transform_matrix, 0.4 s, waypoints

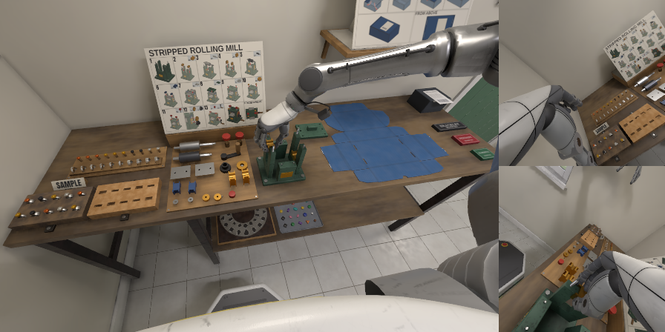R 561 -152 144, 1 0 -100, -6 100 0, 17, tips 16 34 134, 25 67 135, 7 67 135, -11 66 132. L 435 517 445, 0 0 -100, -100 0 0, 104, tips 9 10 133, 25 -112 135, 6 -113 135, -11 -113 131. Base. Head -9 51. Camera 129 -10 603, 61 -10 -78, -16 -99 0
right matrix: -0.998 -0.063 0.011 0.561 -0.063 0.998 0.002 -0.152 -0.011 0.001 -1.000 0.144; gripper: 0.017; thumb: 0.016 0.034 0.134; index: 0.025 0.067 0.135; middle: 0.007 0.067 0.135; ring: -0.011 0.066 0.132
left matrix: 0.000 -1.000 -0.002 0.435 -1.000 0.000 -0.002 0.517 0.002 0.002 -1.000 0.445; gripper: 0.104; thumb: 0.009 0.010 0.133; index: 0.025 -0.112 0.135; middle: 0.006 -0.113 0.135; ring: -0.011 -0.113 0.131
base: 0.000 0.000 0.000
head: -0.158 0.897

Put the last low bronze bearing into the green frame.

right matrix: -0.998 -0.062 0.011 0.561 -0.062 0.998 0.002 -0.152 -0.011 0.001 -1.000 0.087; gripper: 0.003; thumb: 0.017 0.060 0.124; index: 0.023 0.053 0.130; middle: 0.006 0.061 0.132; ring: -0.011 0.059 0.129
